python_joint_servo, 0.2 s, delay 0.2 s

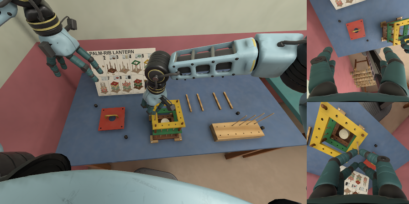R joints 106 7 -110 99 -76 66 127, 382 60 272, 0 7 -100, -76 64 5, 1, tips 19 -7 131, 19 10 131, -19 8 131, -19 -6 131. L joints 103 76 -79 119 -75 109 -44, 382 311 434, 0 0 -100, 0 -100 0, 112, tips 19 66 131, 19 -66 131, -19 -66 131, -19 66 131. Torso joints 813. Base. Camera 123 14 720, 54 9 -84, 17 -98 0
right.servo_j([1.851, 0.127, -1.916, 1.735, -1.327, 1.159, 2.219])
right.gripper.move(0.001)
right.move_thumb(0.019, -0.007, 0.131)
right.move_index(0.019, 0.010, 0.131)
right.move_middle(-0.019, 0.008, 0.131)
right.move_ring(-0.019, -0.006, 0.131)
left.servo_j([1.800, 1.320, -1.370, 2.070, -1.308, 1.909, -0.769])
left.gripper.move(0.112)
left.move_thumb(0.019, 0.066, 0.131)
left.move_index(0.019, -0.066, 0.131)
left.move_middle(-0.019, -0.066, 0.131)
left.move_ring(-0.019, 0.066, 0.131)
torso.move(0.813)
base.move(0.000, 0.000, 0.000)

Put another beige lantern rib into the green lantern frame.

right.servo_j([1.831, 0.120, -1.938, 1.734, -1.351, 1.135, 2.227])
right.gripper.move(0.000)
right.move_thumb(0.019, -0.005, 0.130)
right.move_index(0.019, 0.006, 0.130)
right.move_middle(-0.019, 0.005, 0.131)
right.move_ring(-0.019, -0.004, 0.131)
